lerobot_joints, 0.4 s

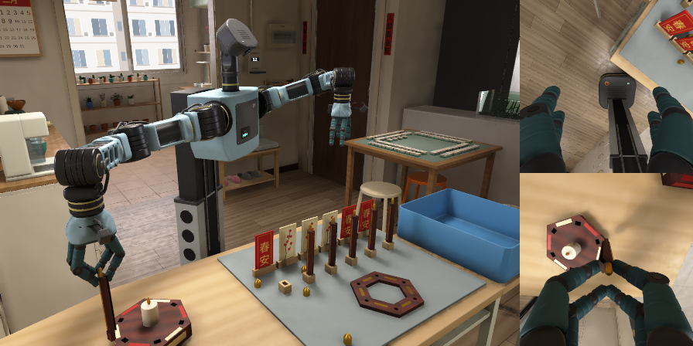R joints 98 110 -86 51 -99 97 -122, 133 -780 199, 0 0 -100, -46 -89 0, 7, tips 19 -11 130, 19 12 130, -19 5 128, -19 -5 128. L joints 108 41 -90 107 -73 97 -24, 430 130 291, 0 0 -100, 0 -100 0, 112, tips 19 66 131, 19 -66 131, -19 -66 131, -19 66 131. Torso joints 757. Base. Camera 677 -1262 620, -36 88 -32, 93 37 -1
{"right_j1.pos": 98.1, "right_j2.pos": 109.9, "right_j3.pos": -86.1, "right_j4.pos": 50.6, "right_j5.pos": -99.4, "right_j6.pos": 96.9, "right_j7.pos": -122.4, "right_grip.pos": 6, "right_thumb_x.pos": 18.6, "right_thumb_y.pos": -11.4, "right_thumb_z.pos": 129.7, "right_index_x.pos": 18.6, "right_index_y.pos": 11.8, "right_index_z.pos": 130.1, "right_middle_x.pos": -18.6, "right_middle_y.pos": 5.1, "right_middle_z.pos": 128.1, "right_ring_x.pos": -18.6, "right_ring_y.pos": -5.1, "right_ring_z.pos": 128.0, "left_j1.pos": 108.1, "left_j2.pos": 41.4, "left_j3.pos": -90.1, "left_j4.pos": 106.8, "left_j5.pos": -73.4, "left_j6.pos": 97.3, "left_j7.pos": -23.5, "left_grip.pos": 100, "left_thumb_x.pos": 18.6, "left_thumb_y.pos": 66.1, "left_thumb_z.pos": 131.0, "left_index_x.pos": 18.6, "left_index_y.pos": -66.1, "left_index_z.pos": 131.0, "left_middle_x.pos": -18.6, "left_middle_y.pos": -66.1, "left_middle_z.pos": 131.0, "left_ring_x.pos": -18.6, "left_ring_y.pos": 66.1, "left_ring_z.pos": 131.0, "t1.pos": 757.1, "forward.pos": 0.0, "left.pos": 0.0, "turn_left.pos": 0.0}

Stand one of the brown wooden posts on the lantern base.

{"right_j1.pos": 98.6, "right_j2.pos": 115.0, "right_j3.pos": -88.5, "right_j4.pos": 61.6, "right_j5.pos": -97.6, "right_j6.pos": 96.0, "right_j7.pos": -116.0, "right_grip.pos": 0, "right_thumb_x.pos": 18.5, "right_thumb_y.pos": 5.7, "right_thumb_z.pos": 121.3, "right_index_x.pos": 18.6, "right_index_y.pos": -15.9, "right_index_z.pos": 113.3, "right_middle_x.pos": -18.6, "right_middle_y.pos": -16.6, "right_middle_z.pos": 114.2, "right_ring_x.pos": -18.6, "right_ring_y.pos": 16.6, "right_ring_z.pos": 114.2, "left_j1.pos": 108.1, "left_j2.pos": 41.4, "left_j3.pos": -90.1, "left_j4.pos": 106.8, "left_j5.pos": -73.4, "left_j6.pos": 97.3, "left_j7.pos": -23.5, "left_grip.pos": 100, "left_thumb_x.pos": 18.6, "left_thumb_y.pos": 66.1, "left_thumb_z.pos": 131.0, "left_index_x.pos": 18.6, "left_index_y.pos": -66.1, "left_index_z.pos": 131.0, "left_middle_x.pos": -18.6, "left_middle_y.pos": -66.1, "left_middle_z.pos": 131.0, "left_ring_x.pos": -18.6, "left_ring_y.pos": 66.1, "left_ring_z.pos": 131.0, "t1.pos": 757.1, "forward.pos": 0.0, "left.pos": 0.1, "turn_left.pos": 0.0}
